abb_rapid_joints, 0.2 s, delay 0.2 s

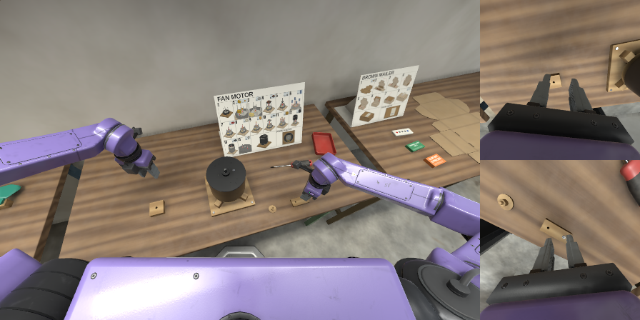R joints 58 74 95 127 41 90 -29, 370 -267 74, 0 0 -100, 85 -53 0, 26. L joints 145 70 21 123 73 80 13, 410 332 173, 0 0 -100, -11 -99 0, 38. Torso joints 836. Base. Head 0 57. Camera 119 0 719, 54 0 -84, 0 -100 0
T_ROB_R: MoveAbsJ [58.4,73.5,95.5,126.6,40.9,90.2,-28.9], vmax, fine, tool0;
T_ROB_R: g_MoveTo 26.4;
T_ROB_L: MoveAbsJ [144.7,69.6,20.6,122.5,73.1,79.6,12.5], vmax, fine, tool0;
T_ROB_L: g_MoveTo 38.1;
Set_torso [836.4];
Set_base [0.0,0.0,0.0];
Set_head [0.1,57.4];

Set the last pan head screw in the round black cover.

T_ROB_R: MoveAbsJ [55.4,74.9,93.2,123.5,40.3,83.7,-27.0], vmax, fine, tool0;
T_ROB_L: MoveAbsJ [144.8,69.6,20.5,122.6,73.0,79.6,12.6], vmax, fine, tool0;
Set_head [0.1,57.2];
